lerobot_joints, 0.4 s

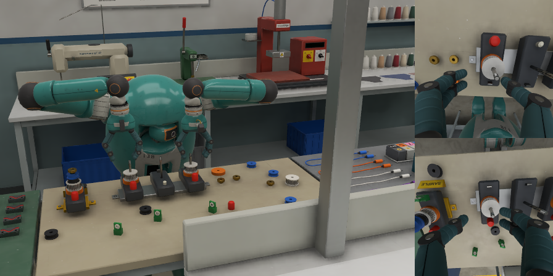R joints 129 75 -75 113 112 -95 -21, 449 -178 147, 0 1 -100, 1 100 1, 55, tips 0 -37 145, 12 35 146, -12 35 146. L joints 123 56 -68 110 -74 97 -6, 441 69 119, 1 0 -100, 0 -100 0, 60, tips 0 39 145, 12 -37 146, -12 -38 147. Torso joints 369. Base. Camera 1866 -319 688, -90 28 -33, 30 96 -1
{"right_j1.pos": 128.6, "right_j2.pos": 75.5, "right_j3.pos": -75.2, "right_j4.pos": 113.5, "right_j5.pos": 112.3, "right_j6.pos": -95.3, "right_j7.pos": -21.3, "right_grip.pos": 44, "right_thumb_x.pos": 0.0, "right_thumb_y.pos": -36.8, "right_thumb_z.pos": 145.3, "right_index_x.pos": 11.5, "right_index_y.pos": 35.3, "right_index_z.pos": 146.2, "right_middle_x.pos": -11.5, "right_middle_y.pos": 35.4, "right_middle_z.pos": 146.1, "left_j1.pos": 122.8, "left_j2.pos": 55.7, "left_j3.pos": -67.6, "left_j4.pos": 110.3, "left_j5.pos": -74.4, "left_j6.pos": 97.2, "left_j7.pos": -6.1, "left_grip.pos": 47, "left_thumb_x.pos": 0.0, "left_thumb_y.pos": 39.0, "left_thumb_z.pos": 145.1, "left_index_x.pos": 11.5, "left_index_y.pos": -37.4, "left_index_z.pos": 146.2, "left_middle_x.pos": -11.5, "left_middle_y.pos": -37.9, "left_middle_z.pos": 146.6, "t1.pos": 368.9, "forward.pos": 0.0, "left.pos": 0.0, "turn_left.pos": 0.0}

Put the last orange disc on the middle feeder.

{"right_j1.pos": 131.4, "right_j2.pos": 89.0, "right_j3.pos": -73.9, "right_j4.pos": 115.2, "right_j5.pos": 116.8, "right_j6.pos": -101.5, "right_j7.pos": -30.8, "right_grip.pos": 44, "right_thumb_x.pos": 0.0, "right_thumb_y.pos": -37.1, "right_thumb_z.pos": 145.4, "right_index_x.pos": 11.5, "right_index_y.pos": 35.7, "right_index_z.pos": 146.3, "right_middle_x.pos": -11.5, "right_middle_y.pos": 35.8, "right_middle_z.pos": 146.1, "left_j1.pos": 117.2, "left_j2.pos": 69.5, "left_j3.pos": -65.1, "left_j4.pos": 126.2, "left_j5.pos": -73.3, "left_j6.pos": 94.7, "left_j7.pos": -5.1, "left_grip.pos": 49, "left_thumb_x.pos": 0.0, "left_thumb_y.pos": 40.4, "left_thumb_z.pos": 145.2, "left_index_x.pos": 11.5, "left_index_y.pos": -38.9, "left_index_z.pos": 146.2, "left_middle_x.pos": -11.5, "left_middle_y.pos": -39.4, "left_middle_z.pos": 146.6, "t1.pos": 368.0, "forward.pos": 0.0, "left.pos": -0.1, "turn_left.pos": 0.0}
